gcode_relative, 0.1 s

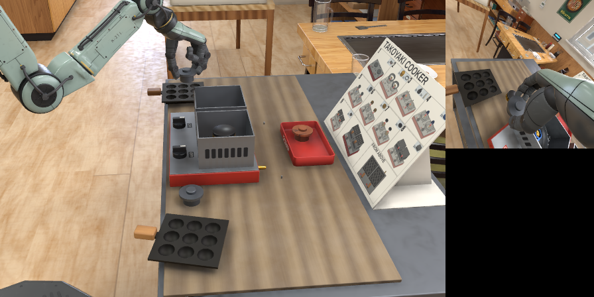R 638 88 169, 0 0 -100, 99 14 0, 49, tips 19 22 148, 31 90 150, 8 90 150, -13 51 68. Camera 95 -1100 719, 41 74 -53, 87 -49 0

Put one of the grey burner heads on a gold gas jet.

G91 G1 X3.7 Y-19.2 Z6.9 A0.1 B0.1 C2.6 S34.3
